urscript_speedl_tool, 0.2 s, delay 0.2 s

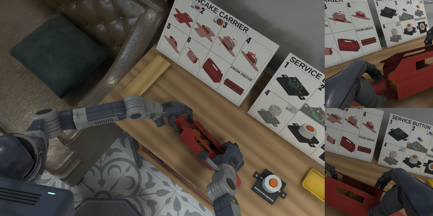R 211 1200 314, -21 92 34, 75 -7 66, 52, tips 15 4 126, 23 69 124, 6 72 124, -10 41 65, -22 39 58. L 95 1266 441, 42 84 -35, -75 11 -65, 37, tips 14 -19 125, 24 -70 125, 6 -73 127, -10 -40 66, -21 -39 60. Base. Camera 1291, 1 93 37, 100 -1 0

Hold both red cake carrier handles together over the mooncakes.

speedl(in_tool([0.000, 0.001, 0.004, 0.00, 0.00, 0.00]), a=5) # right
rq_move(222) # right
set_thumb([-0.001, -0.001, -0.010]) # right
set_index([-0.002, -0.011, 0.000]) # right
set_middle([0.000, -0.018, -0.001]) # right
set_ring([0.000, -0.001, -0.010]) # right
set_little([-0.001, 0.000, -0.005]) # right
speedl(in_tool([-0.042, -0.002, -0.040, -0.10, -0.55, -0.05]), a=5) # left
rq_move(168) # left
set_thumb([0.000, 0.000, 0.000]) # left
set_index([0.000, 0.000, 0.000]) # left
set_middle([0.000, 0.000, 0.000]) # left
set_ring([0.000, 0.000, 0.000]) # left
set_little([0.000, 0.000, 0.000]) # left
set_base([0.000, 0.000, 0.00])
